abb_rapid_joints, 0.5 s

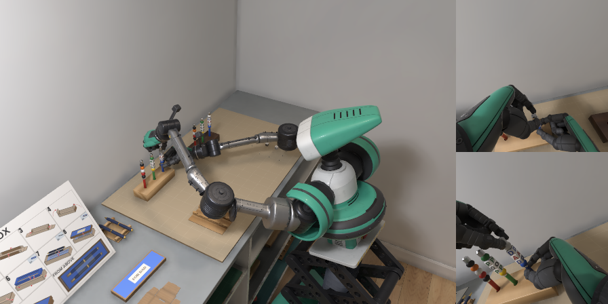R joints 108 -7 -93 50 45 -22 126, 722 265 77, 17 91 -37, 98 -18 1, 0, tips 16 36 124, 17 55 125, 7 45 63, -10 43 56, -22 42 51. L joints 130 47 -91 67 90 -68 50, 721 274 171, 12 -39 -91, -94 -34 1, 3, tips 15 -34 124, 16 -59 125, 7 -44 64, -10 -41 57, -22 -41 52. Torso joints 123. Base. Camera -314 1120 1092, 51 -63 -58, -78 -63 1
T_ROB_R: MoveAbsJ [107.7,-6.5,-93.3,50.3,45.3,-21.5,126.2], vmax, fine, tool0;
T_ROB_R: g_MoveTo 0.0;
T_ROB_R: Set_thumb [16.5,36.3,124.0];
T_ROB_R: Set_index [17.1,55.5,125.4];
T_ROB_R: Set_middle [6.8,44.8,62.9];
T_ROB_R: Set_ring [-9.8,42.9,56.2];
T_ROB_R: Set_little [-21.8,41.8,50.8];
T_ROB_L: MoveAbsJ [129.9,46.8,-91.4,67.4,89.5,-68.5,50.0], vmax, fine, tool0;
T_ROB_L: g_MoveTo 2.9;
T_ROB_L: Set_thumb [15.4,-33.6,124.0];
T_ROB_L: Set_index [16.1,-59.2,125.3];
T_ROB_L: Set_middle [6.9,-43.7,64.1];
T_ROB_L: Set_ring [-9.8,-40.8,57.2];
T_ROB_L: Set_little [-22.1,-41.1,52.0];
Set_torso [122.7];
Set_base [0.0,0.0,0.0];

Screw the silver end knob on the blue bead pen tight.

T_ROB_R: MoveAbsJ [107.5,-6.6,-93.3,50.2,45.1,-21.4,126.4], vmax, fine, tool0;
T_ROB_R: Set_thumb [19.0,53.2,118.0];
T_ROB_R: Set_index [19.1,40.1,119.5];
T_ROB_R: Set_middle [6.7,45.0,63.3];
T_ROB_R: Set_ring [-9.9,43.1,56.1];
T_ROB_R: Set_little [-21.5,41.8,50.7];
T_ROB_L: MoveAbsJ [136.4,30.0,-104.9,64.8,70.1,-94.7,114.4], vmax, fine, tool0;
T_ROB_L: g_MoveTo 7.6;
T_ROB_L: Set_thumb [15.4,-30.6,124.0];
T_ROB_L: Set_index [15.2,-62.5,125.3];
T_ROB_L: Set_middle [6.9,-44.6,67.2];
T_ROB_L: Set_ring [-9.8,-40.8,59.3];
T_ROB_L: Set_little [-21.1,-40.1,54.1];
Set_torso [124.1];
Set_base [0.1,0.0,0.0];
